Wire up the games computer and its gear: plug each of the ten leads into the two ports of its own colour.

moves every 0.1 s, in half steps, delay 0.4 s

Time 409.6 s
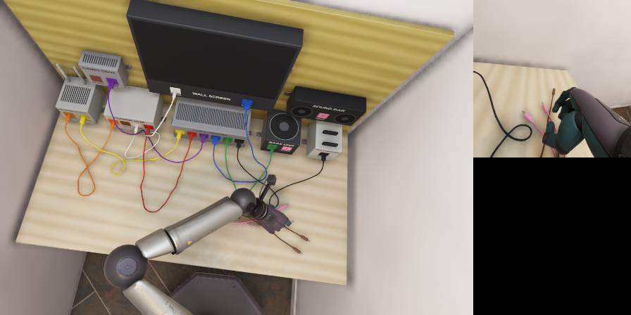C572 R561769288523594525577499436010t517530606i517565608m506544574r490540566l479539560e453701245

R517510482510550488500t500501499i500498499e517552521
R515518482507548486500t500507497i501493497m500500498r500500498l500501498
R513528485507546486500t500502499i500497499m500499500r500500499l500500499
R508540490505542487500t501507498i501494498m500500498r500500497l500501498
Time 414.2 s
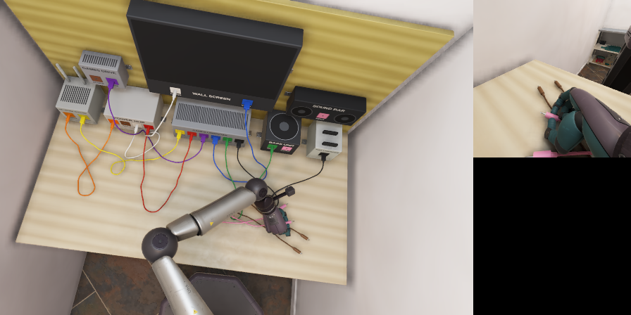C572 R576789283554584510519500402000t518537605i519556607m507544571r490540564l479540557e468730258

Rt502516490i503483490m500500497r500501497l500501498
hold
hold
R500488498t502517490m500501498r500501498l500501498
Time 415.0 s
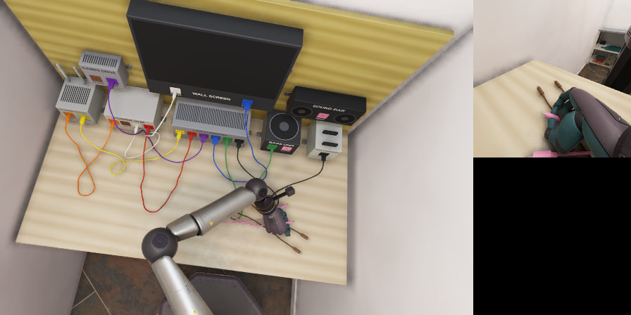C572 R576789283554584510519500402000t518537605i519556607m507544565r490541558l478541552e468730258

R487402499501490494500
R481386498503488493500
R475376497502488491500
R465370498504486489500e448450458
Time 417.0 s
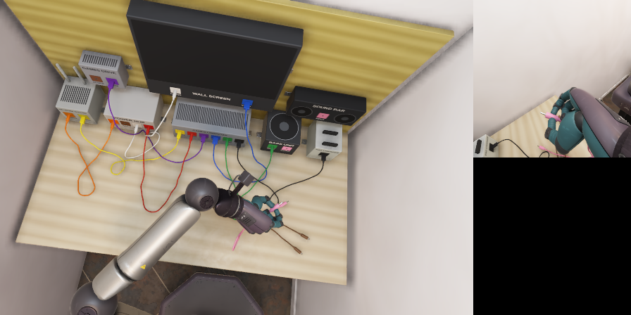C572 R544704283562566542556500417000t517537605i519556607m507545563r490543556l478542551e437701223

R439370495512480489500
R439370495512480489500
R439370495512478489500
R441368494512478489500
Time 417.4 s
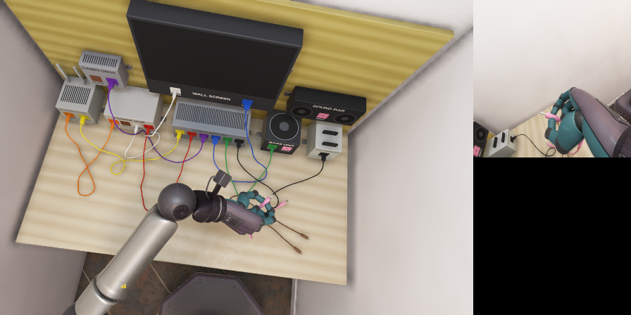C572 R534683283561559553566500425000t517537605i519556607m507545563r490543556l478542551e435695214

R446368496512478489500
R454372494510480492500e520442469
R462378494511482494500e525434466
R470388494509484494500e528436471
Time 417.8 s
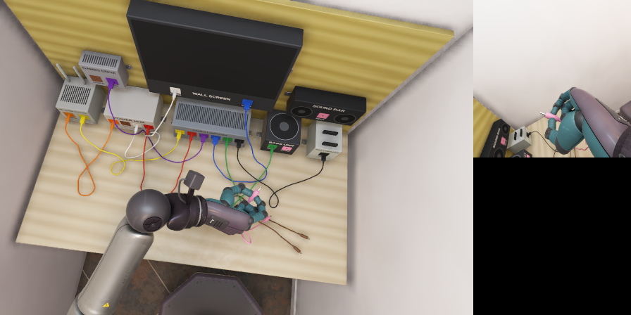C572 R523662283557552563574501432000t517537606i519556607m507545563r490543556l478542551e435689207

R477398497509486494500e532436470
R479404498507488494500e535438472
R483406498507488496500e536442480
R487406497507488496500e537448490
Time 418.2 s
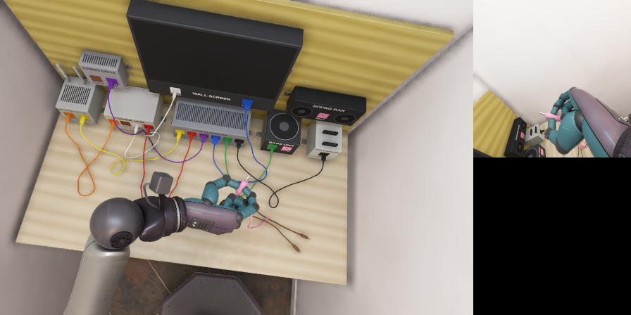C572 R515642283552545572581500441000t517537606i519556607m507545563r490543556l478542551e437680202

R489406496507488496500e537454500
R491406498507490496500e540456505
R494410499507490496500e545452500
R496424499507492496500e546452494
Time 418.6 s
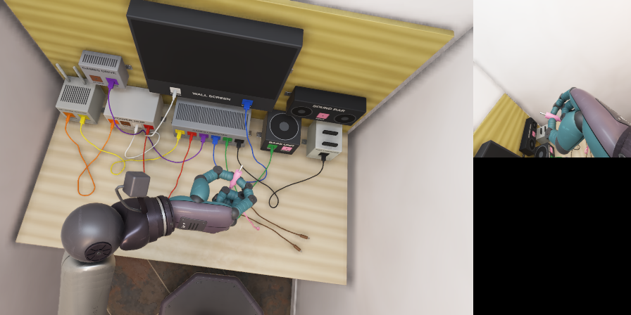C572 R510625283548541578585500447000t517537606i519556607m507545563r490543556l478542551e443670198

R498440498505492497500
R499462496
hold
hold
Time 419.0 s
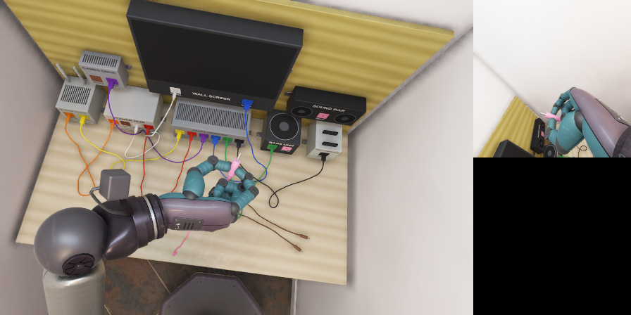C572 R508610283544537582588500452000t517537606i519556607m507545563r490543556l478542551e449662198

hold
hold
hold
hold
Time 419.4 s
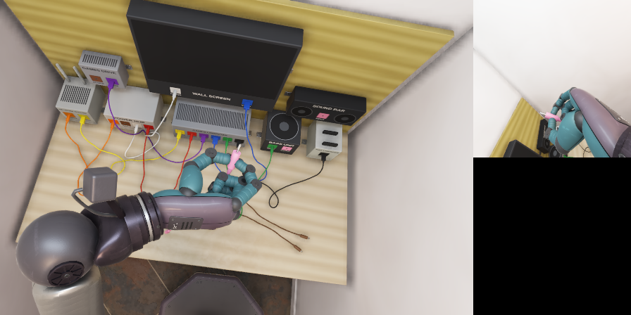C572 R507603283542535584589500455000t517537606i519556607m507545563r490543556l478542551e454657197

R503500497
hold
hold
hold
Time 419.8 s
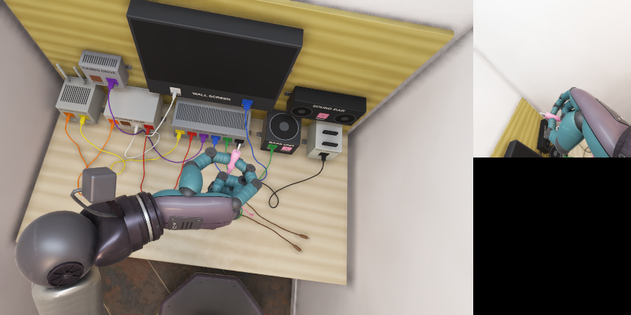C572 R508603283542534584590500455000t517537606i519556607m507545563r490543556l478542551e454657197

hold
hold
hold
hold
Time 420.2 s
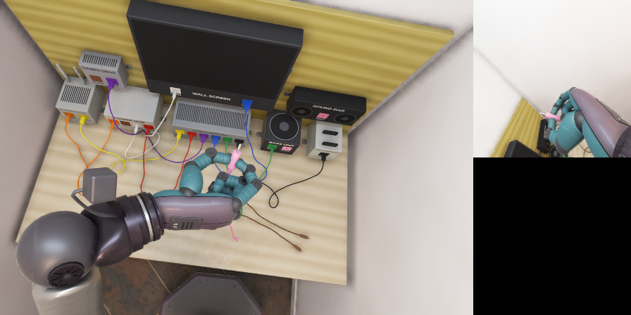C572 R508603283542534584590500455000t517537606i519556607m507545563r490543556l478542551e454657197

hold
hold
hold
hold
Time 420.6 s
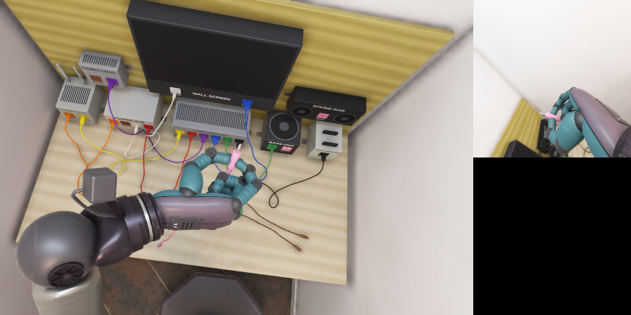C572 R508603283542534584590500455000t517537606i519556607m507545563r490543556l478542551e454657197

hold
hold
hold
hold
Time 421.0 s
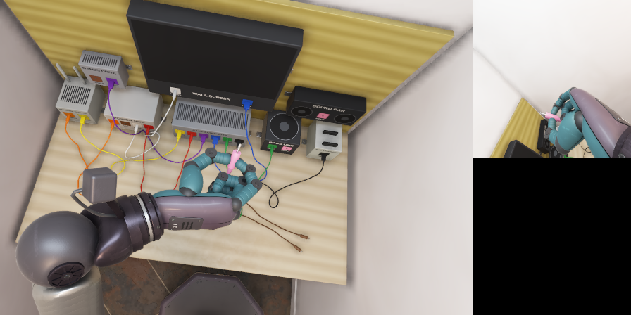C572 R508603283542534584590500455000t517537606i519556607m507545563r490543556l478542551e454657197

hold
hold
hold
hold
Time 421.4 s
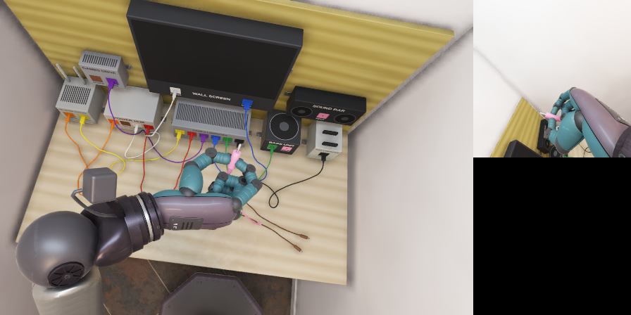C572 R508603283542534584590500455000t517537606i519556607m507545563r490543556l478542551e454657197

hold
hold
hold
hold
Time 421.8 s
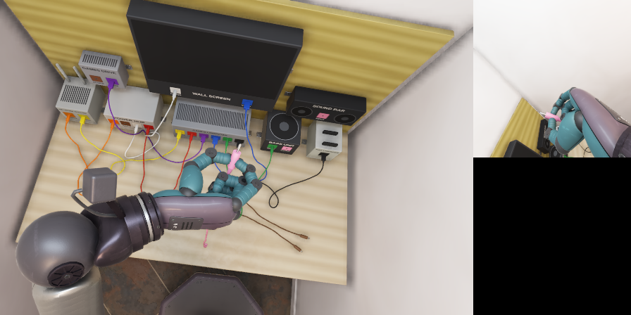C572 R508603283542534584590500455000t517537606i519556607m507545563r490543556l478542551e454657197

hold
hold
hold
R503516497
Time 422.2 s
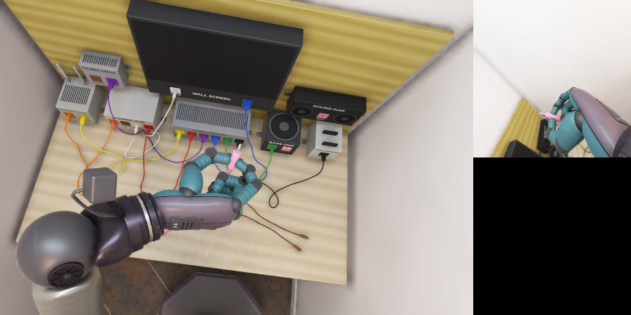C572 R508603283542534584590500455000t517537606i519556607m507545563r490543556l478542551e454657197

R503534497
R503552497
R502562498
R506568499
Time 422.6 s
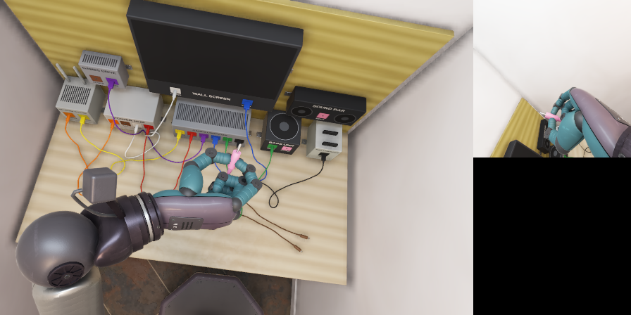C572 R508603283542534584590500455000t517537606i519556607m507545563r490543556l478542551e454657197

R510570500
R521570502498498502500
R532570505495498503500
R554572511491496506500
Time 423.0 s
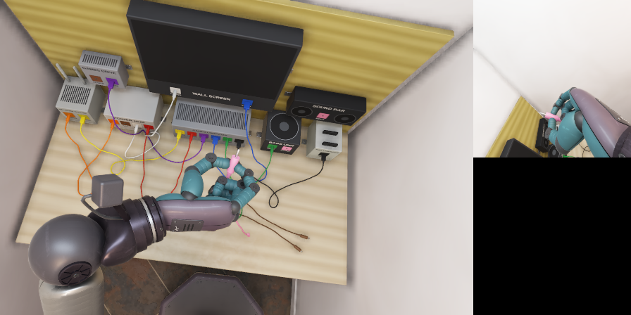C572 R508609283542534584590500456000t517537606i519556607m507545563r490543556l478542551e450661194

R578576518485494507500
R599578523483492508500
R613580528481490508500
R618582531479490509500
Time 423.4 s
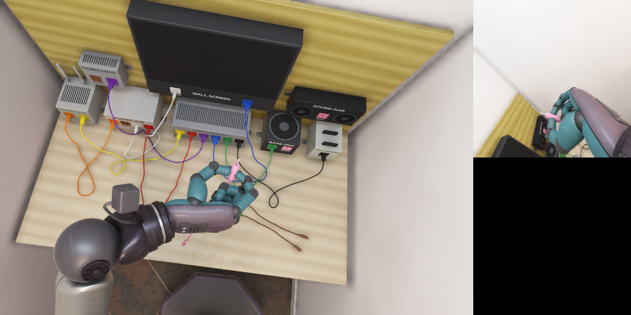C572 R510621284541535584590500456000t517537606i519556607m507545563r490543556l478542551e445666190

R616584532477490509500e548452512
R612590533477490509500
R608594536479490509500
R600600537479488509500
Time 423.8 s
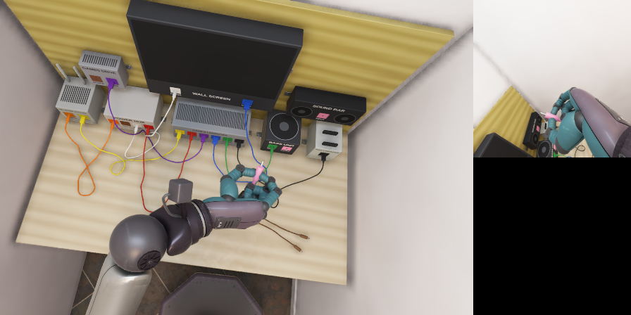C572 R523633287536544582592500460000t517537606i519556607m507545563r490543556l478542551e447663190

R595604540479488509500
R587608540479490507500
R581614542479490507500
R575616545479490507500
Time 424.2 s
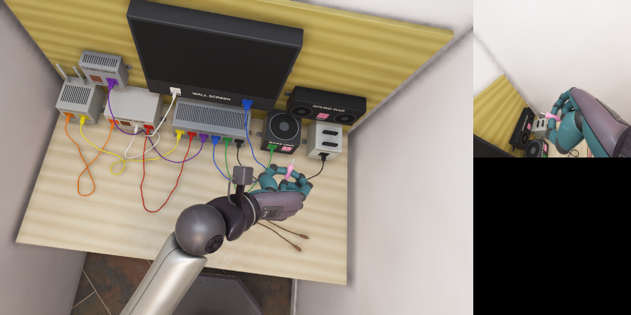C572 R541648293529555578594500465000t517537606i519556607m507545563r490543556l478542551e455656192

R572618546479490507500
R572618546479490507500
R570620546479490507500
R570620546479490507500
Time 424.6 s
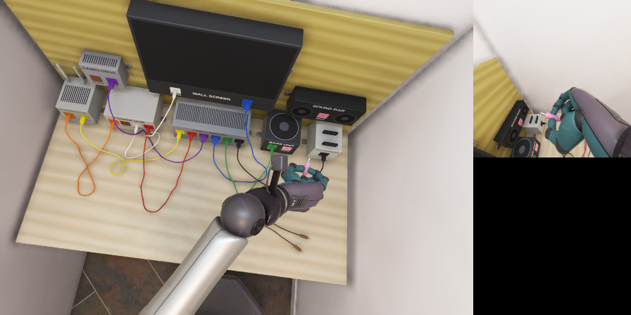C572 R555666300522565573596500471000t517537606i519556607m507545563r490543556l478542551e464650199

R570620546479490505500
R570620546480490504500
R570620546480490504500
R570620550480490504500
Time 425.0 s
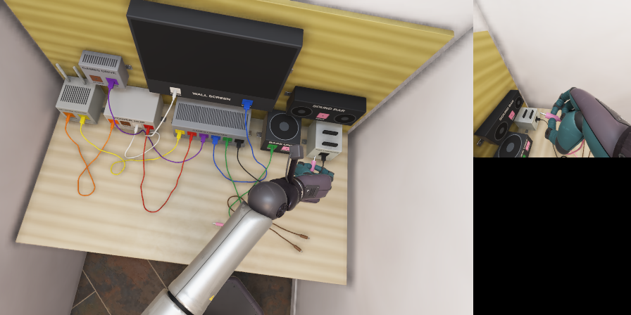C572 R566685307516574565597500476000t517537606i519556607m507545563r490543556l478542551e473648210

R568616557480490504500
R561604564482492502500
R554590568486494501500
R544572568490496502500
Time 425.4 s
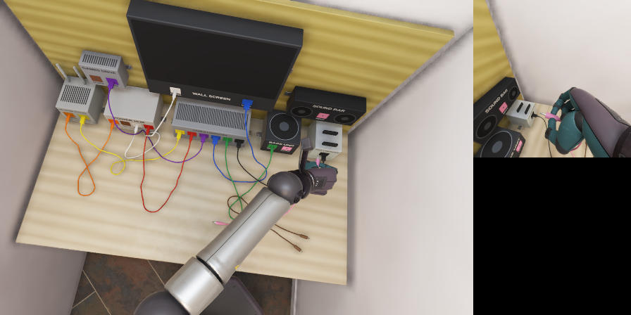C572 R576705315510581557598501482000t517537606i519556607m507545563r490543556l478542551e483650225

R535558568492496502500
R529544567
R526536570496498501500
R522530573
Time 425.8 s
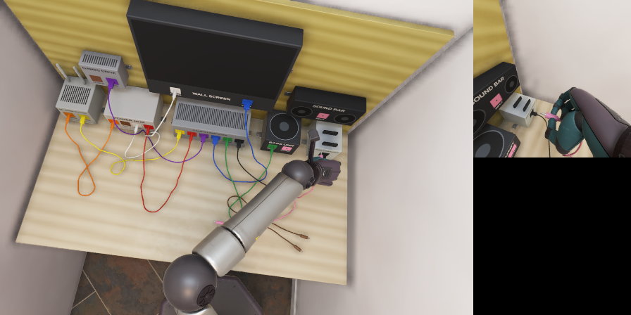C572 R586722324507587549599500486000t517537606i519556607m507545563r490543556l478542551e493657240

R521526575
R519524576
R516520574
R514516564t504518489
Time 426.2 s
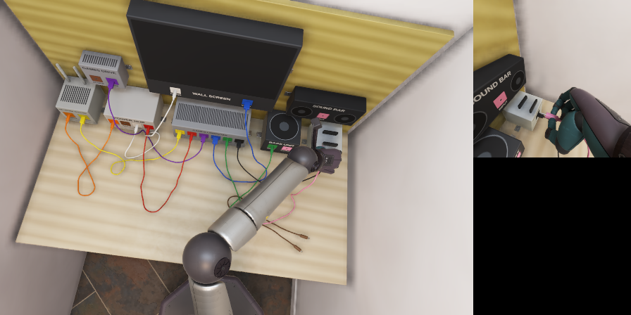C572 R591731336505589545599501488000t517537606i519556607m507545563r490543556l478542551e501666250

R512512553
R507506531
hold
hold
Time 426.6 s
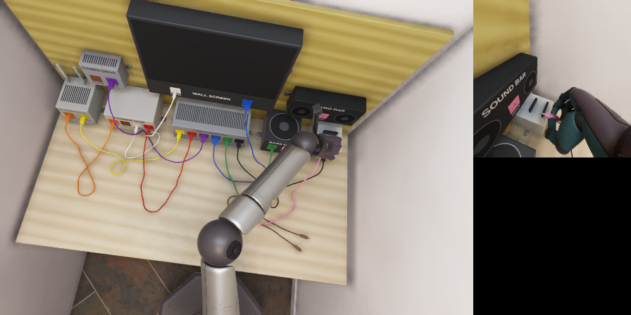C572 R594735348505589545599501488000t517537606i519556607m507545563r490543556l478542551e508676258

hold
hold
hold
hold
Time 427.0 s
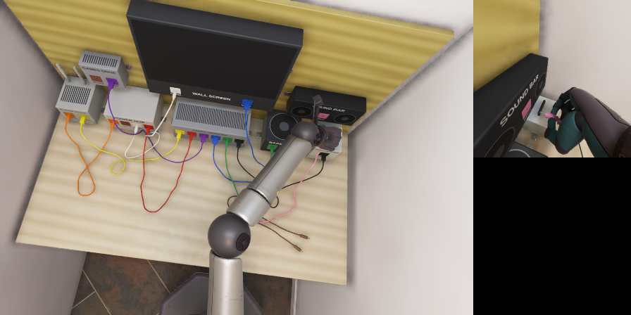C572 R596737355505589545599501488000t518537606i519556607m507545563r490543556l478542551e512682262

R500498498
hold
R498498498
hold
R500498498
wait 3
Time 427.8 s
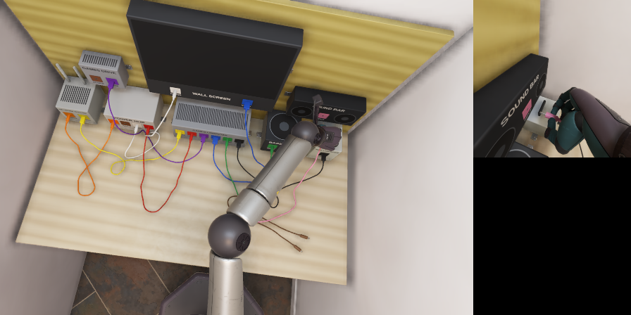C572 R595737355505589545599501488000t518537606i519556607m507545563r490543556l478542551e512682262

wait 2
R500502508502502500500
R500504518503502497500
R502508526505504497500
R502508528
R501504524504502499500
R502502520
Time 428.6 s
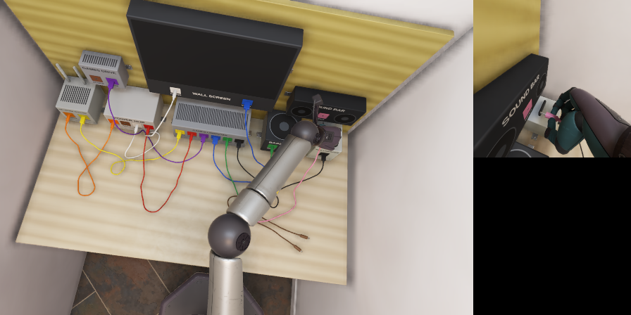C572 R595737356505589545599501488000t518537606i519556607m507545563r490543556l478542551e512682262

hold
hold
R500498502
hold
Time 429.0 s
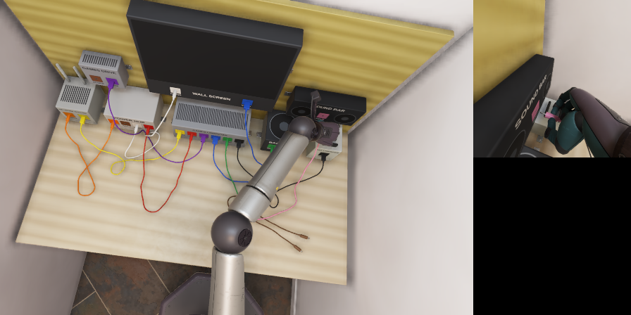C572 R596738361507588547599500486000t518537606i519556607m507545563r490543556l478542551e514687264

hold
hold
hold
hold
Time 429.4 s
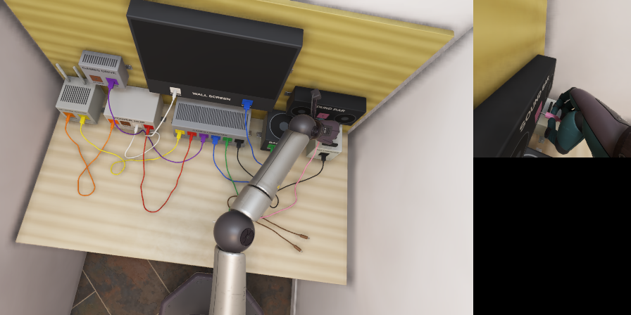C572 R596738362507588548599500486000t518537606i519556607m507545563r490543556l478542551e516689264

hold
R500498502502502500500
R499498506
R499498506504502499500
R499496506506502499500
R500494502510500498500
R500492502510500498500
R500492502512500497500
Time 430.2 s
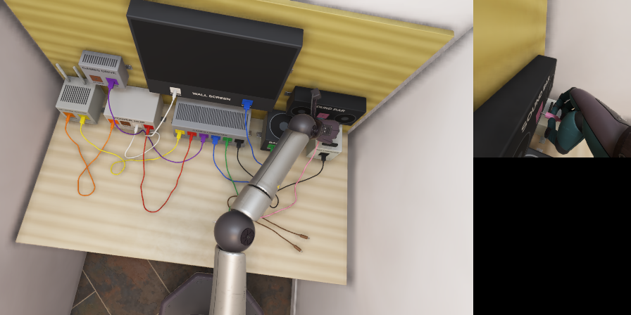C572 R596738363507587548599500486000t518537606i519556607m507545563r490543556l478542551e516689265

R500492502510500498500
R500494500508500498500
hold
hold
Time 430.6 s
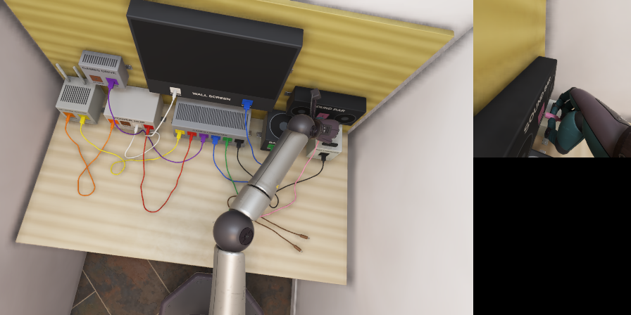C572 R596738364508586551599500485000t518537606i519556608m507545563r490543556l478542551e515689265

hold
R498496502
R499496504
R498496509
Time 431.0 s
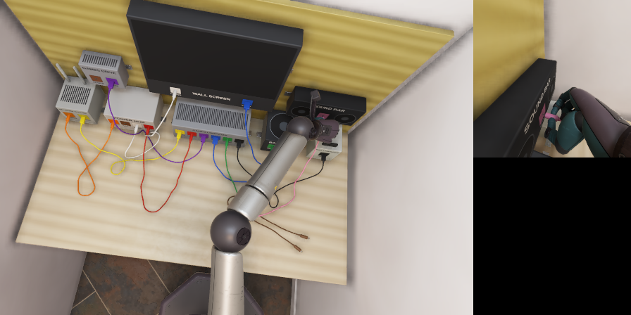C572 R596737364509583555599499485000t518537606i518556608m507545563r490543556l478542551e514689264

R498498509500498500500
R498498511
R499498513
R497498513
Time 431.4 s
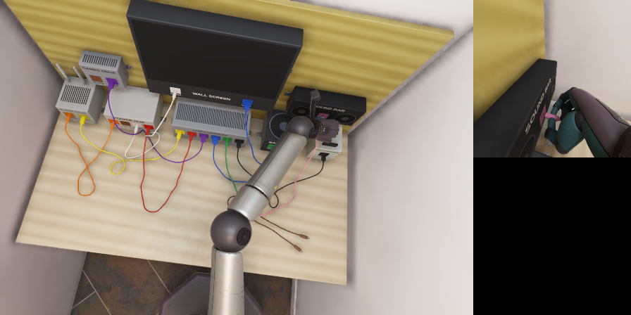C572 R596737365509583555599499485000t518537606i518557608m507545563r490543556l478542551e514689265

R497498513500498500500
Rt503518489i504482488
hold
hold
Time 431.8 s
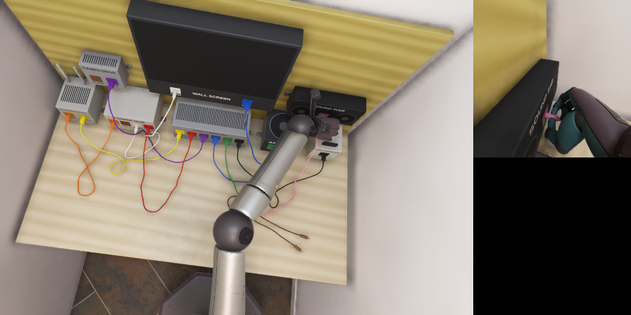C572 R596737366509583555599499485000t517537606i518557608m507545563r490543556l478542551e515690265

hold
R497498505t503516491i503484489r500500501l500500501
R498498502t502508496i502492495m500499505r501498503
R498498500t502498500i500502499m500501507r500497508l501498504
Rt501494501i499506499m500499510r500498505l501497507
R500498500t501494501r500499504
R501500496i499504500r500500504
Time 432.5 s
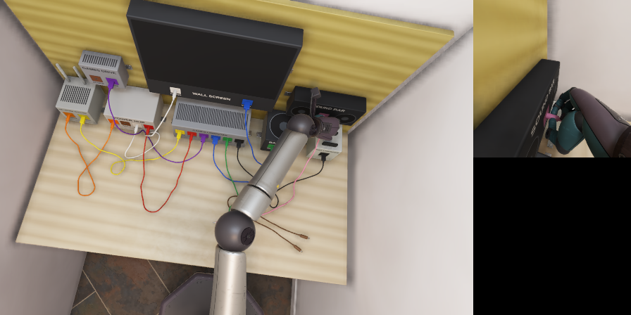C572 R596737366509583555599499485000t516537605i519557608m507545563r490543556l478542551e516691265

Rt500499500r500500504l500500502
R503498493i500500501m499500501r500500505
R501488487r500500505
R499476478i500499500
